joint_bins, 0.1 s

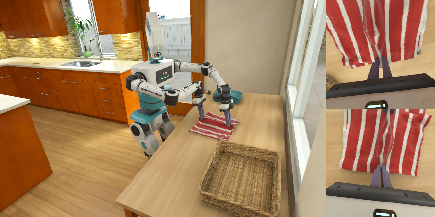R joints 78 1 -90 91 68 -90 91, 416 76 828, 17 0 -98, -1 -100 0, 5. L joints 91 8 -109 55 -85 68 -134, 623 73 826, 17 0 -99, 2 100 0, 11. Torso joints 329. Base. Camera 1033 -1164 1558, -57 71 -42, 80 59 -8

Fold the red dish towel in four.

132 128 133 129 133 123 127 0 133 129 130 129 130 133 127 12 128 128 128 128
